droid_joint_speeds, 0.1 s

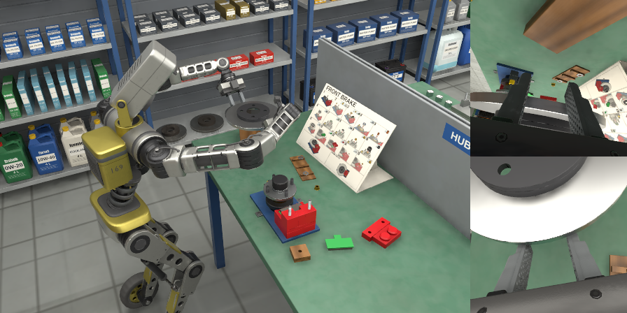R joints 104 47 -103 73 -41 69 -65, 550 -179 178, 8 69 -72, 99 -12 -1, 40. L joints 93 22 -84 50 128 -82 111, 579 60 177, -9 -68 -73, 99 -11 -1, 41. Torso joints 376. Base. Camera -430 -1370 1149, 46 67 -58, 81 -59 -5

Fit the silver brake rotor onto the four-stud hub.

[0.00, 0.00, 0.00, 0.00, 0.00, 0.00, 0.00, 0.64, 0.00, 0.00, 0.00, 0.00, 0.00, 0.00, 0.00, 0.63, 0.000, -0.034, 0.000, -0.11]
